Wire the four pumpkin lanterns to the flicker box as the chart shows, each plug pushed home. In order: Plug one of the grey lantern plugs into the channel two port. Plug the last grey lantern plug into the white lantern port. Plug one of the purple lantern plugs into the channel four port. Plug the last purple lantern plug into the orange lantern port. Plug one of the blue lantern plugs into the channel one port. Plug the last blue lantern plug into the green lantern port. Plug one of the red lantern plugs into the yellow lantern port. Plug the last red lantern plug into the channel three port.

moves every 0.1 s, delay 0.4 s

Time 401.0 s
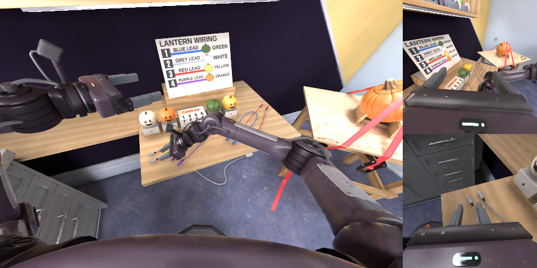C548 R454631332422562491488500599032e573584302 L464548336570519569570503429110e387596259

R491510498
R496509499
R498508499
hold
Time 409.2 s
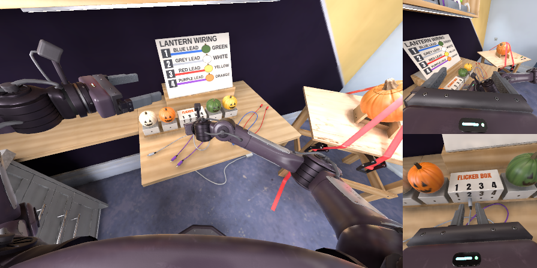C548 R489622372474561575595500532026e584593293 L464549336570519569570503429110e387596259

hold
B500500501
B501496510
B503488527
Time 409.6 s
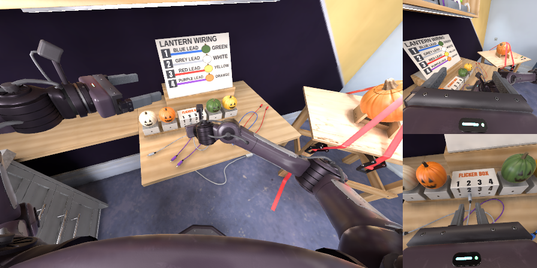C548 R491621369474561575595500532026e585594292 L464549336570519569570503429110e387596259

B505481544
B506476555
B507474560
B507475557
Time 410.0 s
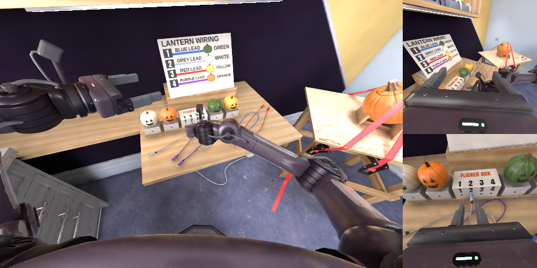C548 R491621369474561575595500532026e586594292 L464549336570519569570503429110e388596259

B505479549
B503485534
B502493516
hold
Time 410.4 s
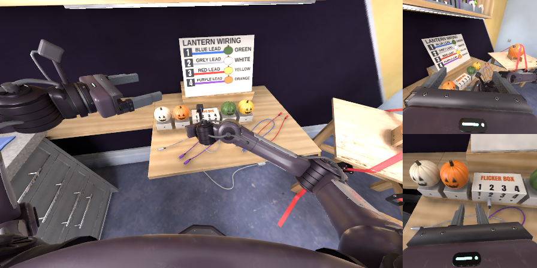C548 R491621369474561575595500532026e585594290 L464549336570519569570503429110e386596262

hold
hold
hold
hold
